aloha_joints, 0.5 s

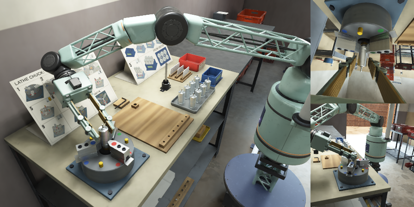R joints -39 73 41 51 110 51, 573 753 168, -89 22 -41, -24 -97 0, 48. Torso joints 92. Base. Camera 94 1133 701, 45 -67 -58, -83 -56 1
[-0.679, 1.269, 0.711, 0.886, 1.926, 0.893, 0.27, 0.092, 0.000, 0.000, 0.000]

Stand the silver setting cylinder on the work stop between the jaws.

[-0.674, 1.251, 0.682, 0.875, 1.943, 0.920, 0.40, 0.092, 0.000, 0.000, 0.000]
